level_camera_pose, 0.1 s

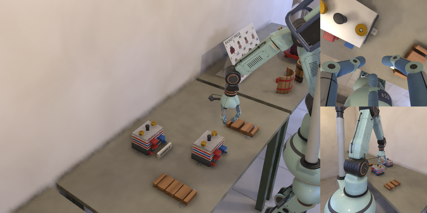R 312 1082 1438, -1 100 0, 63 1 78, 35, tips 0 -25 146, 22 13 146, -22 12 146. Base. Camera 1269, -1 57 82, 100 2 0
R578771610499600500563501578035t500500500i500500500m500500500 B500500500

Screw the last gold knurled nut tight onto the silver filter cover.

R586767612499600500563501578035m500501500
